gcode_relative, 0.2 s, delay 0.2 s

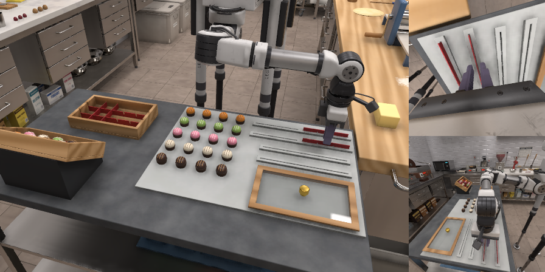R 563 428 42, 1 -1 -100, 100 9 1, 16. Base. Camera 1403 371 603, -75 -30 -59, -37 93 0

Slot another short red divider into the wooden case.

G91 G1 X-0.4 Y-0.2 Z-0.7
